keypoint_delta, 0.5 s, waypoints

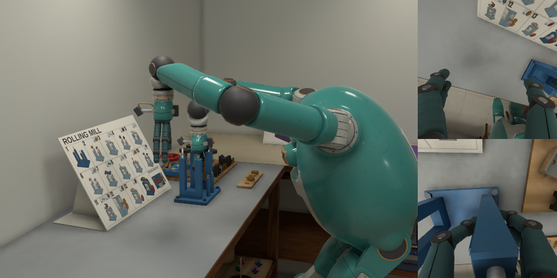R -30 502 1693, 4 100 3, 32 -4 95, 25, tips 0 -21 145, 12 21 147, -12 21 146. L -127 340 1375, 0 100 0, 7 0 100, 126, tips 0 75 145, 12 -74 147, -12 -74 147. Base. Camera 1369, 0 22 98, 100 1 0

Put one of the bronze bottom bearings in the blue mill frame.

R500490499498499494502499505t500497500i500503500m500503500 L500500500 B500500500
